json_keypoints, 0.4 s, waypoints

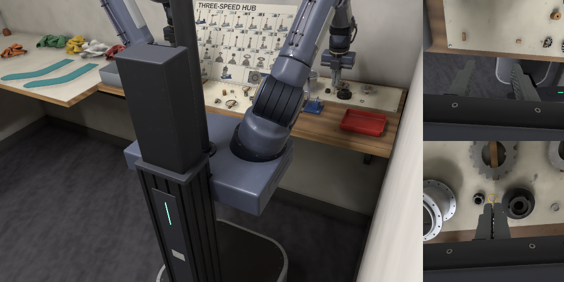R 553 -244 900, 11 0 -99, 0 -100 0, 2. L 324 297 1017, 0 0 -100, 0 -100 0, 50. Base. Camera -661 -476 1501, 67 46 -58, 51 -86 -9
{"right": {"points": [539.7, -244.1, 1019.5, 553.1, -233.4, 900.2, 553.1, -255.0, 900.3]}, "left": {"points": [324.1, 296.8, 1137.0, 324.2, 261.4, 1017.0, 324.4, 331.6, 1016.9]}, "base": [0.0, 0.0, 0.000]}

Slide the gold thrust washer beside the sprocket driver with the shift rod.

{"right": {"points": [524.8, -239.9, 1018.9, 537.2, -230.0, 899.5, 537.5, -250.0, 899.6]}, "left": {"points": [324.1, 297.7, 1136.7, 324.2, 262.2, 1016.9, 324.4, 332.4, 1016.6]}, "base": [0.2, 0.1, 0.001]}
